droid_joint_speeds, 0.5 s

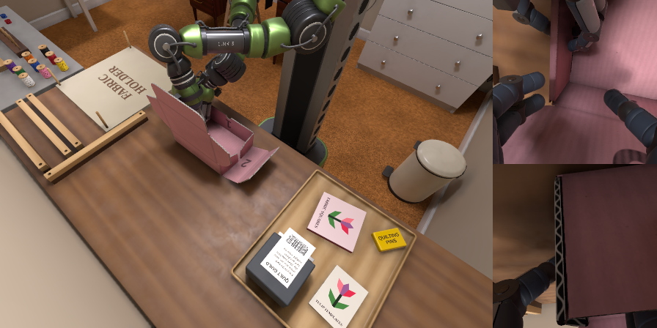R joints -32 -7 91 -51 -83 -39, 490 -111 27, 58 3 -81, -2 100 3, 4, tips 0 -10 144, 12 10 146, -12 11 146. L joints -34 26 72 -22 -111 -60, 532 -71 113, 2 -25 -97, -3 97 -25, 55, tips 0 36 145, 12 -36 146, -12 -36 147. Torso joints 739. Base. Camera 824 408 690, -41 -34 -84, -65 76 1

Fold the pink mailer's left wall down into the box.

[0.00, 0.00, 0.00, 0.00, 0.00, 0.00, 1.00, 0.000, 0.000, 0.000, 0.000, 0.000, 0.000, 0.000, 0.000, 0.000, 0.00, 0.00, 0.00, 0.00, 0.00, -0.02, 0.57, 0.000, 0.000, 0.000, 0.000, 0.000, 0.000, 0.000, 0.000, 0.000, 0.000, 0.000, 0.000, 0.000]
